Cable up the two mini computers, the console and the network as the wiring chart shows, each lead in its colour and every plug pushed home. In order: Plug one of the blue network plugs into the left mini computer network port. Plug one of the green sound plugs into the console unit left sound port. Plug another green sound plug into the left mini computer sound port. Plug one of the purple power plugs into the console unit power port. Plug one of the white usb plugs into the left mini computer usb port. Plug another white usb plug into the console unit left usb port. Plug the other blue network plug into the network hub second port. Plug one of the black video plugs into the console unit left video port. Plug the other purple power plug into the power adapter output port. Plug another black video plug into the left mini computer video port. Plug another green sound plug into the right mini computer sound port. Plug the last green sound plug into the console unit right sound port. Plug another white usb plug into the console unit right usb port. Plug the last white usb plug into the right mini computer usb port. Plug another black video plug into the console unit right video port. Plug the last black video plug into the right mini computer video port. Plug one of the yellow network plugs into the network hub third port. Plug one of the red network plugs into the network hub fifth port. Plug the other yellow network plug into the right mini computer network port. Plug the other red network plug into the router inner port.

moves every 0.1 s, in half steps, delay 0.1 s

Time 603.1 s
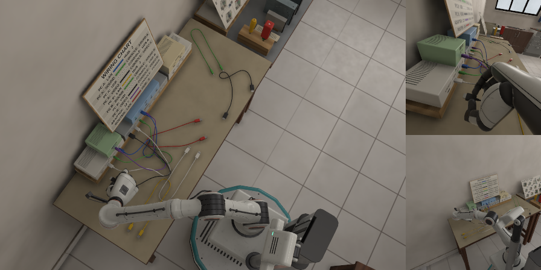C571 R427981355466589530560496580005t525547654i525583656m509564589r485561579l468560572e532897314

hold
R503498503
hold
hold
R493496510500498500500
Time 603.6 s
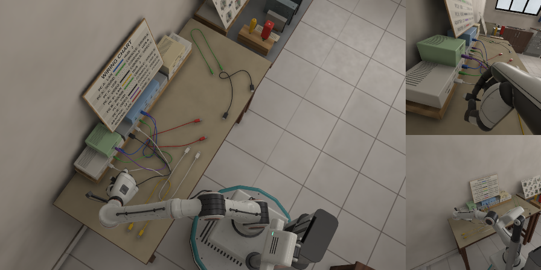C571 R427981356466589530560496580005t525547654i525583656m509564589r486561579l469560572e532897315

R484496518500496500500
R477496522500496500500
R477496519
R478496518
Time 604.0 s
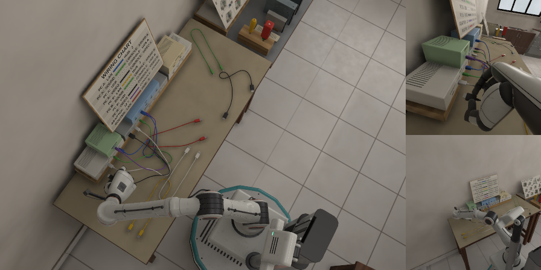C571 R424981359466589530558495581005t525547654i525583656m509564589r486561579l469560572e530899316

R482498516501498501500
R488498510
R495498506
R499496501
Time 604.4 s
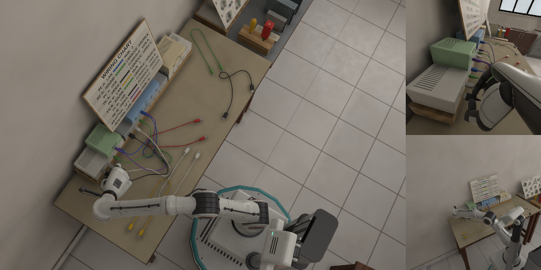C571 R419980362465589530557495582005t525547654i525583656m509564589r486561579l469560572e527901317

hold
R503498500499500501500
R503498500
hold
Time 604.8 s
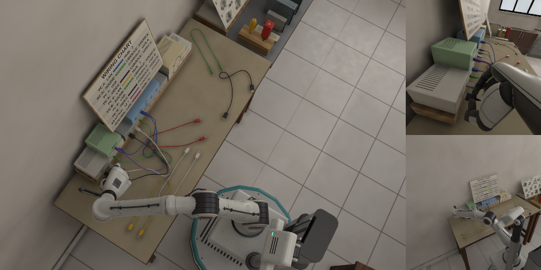C571 R419980362465589529557496582005t525547654i525583656m509564589r486561579l469560572e527902317

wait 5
R501498499
R500496500
R499496501
R496498504
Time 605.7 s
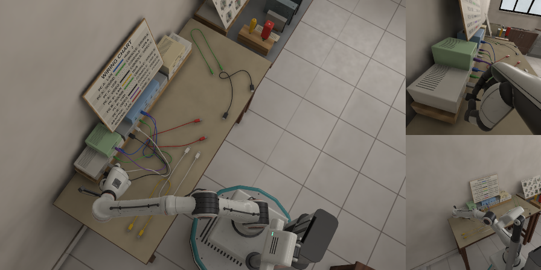C571 R418980362465589529557496582005t525547654i525583656m509564589r486561579l469560572e526902317

R496498504
R496498504
Rt500508497i501491496
Rt501510496i502490495
